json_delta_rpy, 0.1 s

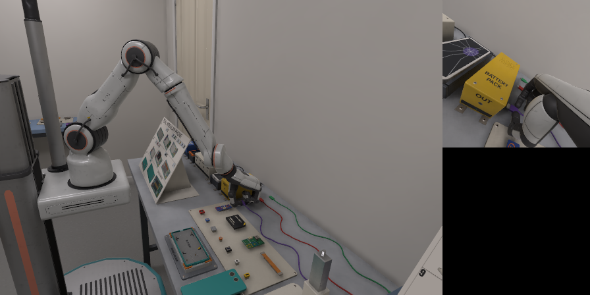R 616 -227 -4, 5 -1 -100, 100 -7 5, 1, tips 24 50 153, 26 82 155, 9 62 98, -14 57 88, -30 57 79. Base. Camera 96 -1029 590, 42 84 -33, 90 -44 4

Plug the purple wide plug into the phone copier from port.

{"arm": {"grip": 0.00, "middle": {"middle_x": 0.0, "middle_y": 0.0, "middle_z": -2.1}, "ring": {"ring_x": 0.1, "ring_y": 1.0, "ring_z": -2.2}, "little": {"little_x": -0.8, "little_y": 0.3, "little_z": -1.2}}}
